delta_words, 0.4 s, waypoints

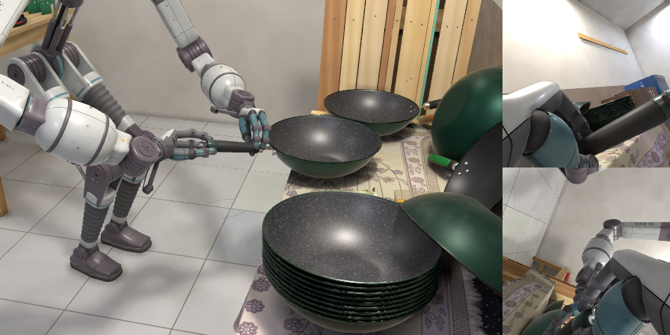R -119 673 1431, 92 18 34, -34 -6 94, 25, tips 21 28 154, 30 72 155, 6 76 155. L 22 695 1481, 10 61 -79, -39 75 53, 23, tips 22 -38 153, 29 -81 155, 6 -81 154. Base. Camera 1347, 1 46 89, 100 -2 0

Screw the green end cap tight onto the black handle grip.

R right 1 up 2 away 1 tipaway 30 cw 6 tipleft 11 close 15t501511498i499493498m500494498 L left 1 tipaway 0 close 15t503480494i501514496m500507498 B500500500
